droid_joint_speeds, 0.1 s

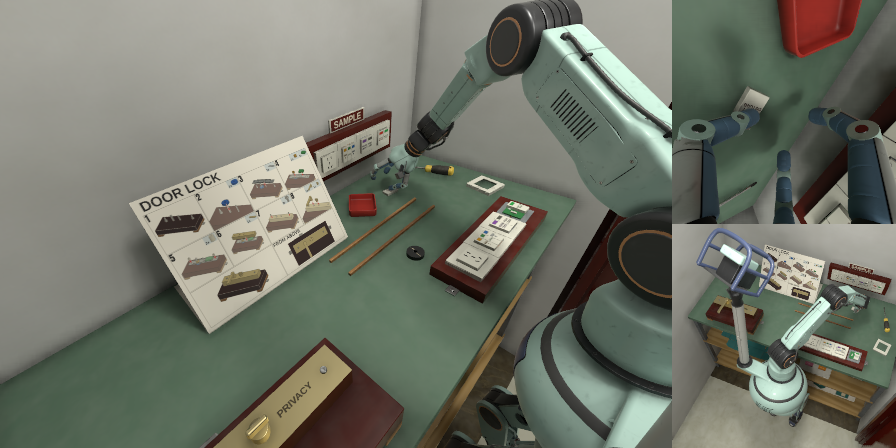R joints 24 47 84 66 27 -86, 660 -199 45, 58 15 -80, 80 5 59, 64, tips 0 -40 145, 35 20 147, -35 20 147. Torso joints 288. Base. Camera 27 482 547, 65 -47 -60, -63 -78 -6

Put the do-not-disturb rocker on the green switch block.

[-0.14, 0.05, -0.48, -2.19, 0.33, 2.31, 0.46, 0.000, 0.000, 0.000, 0.000, 0.000, 0.000, 0.000, 0.000, 0.000, 0.000, 0.000, 0.000, 0.00]
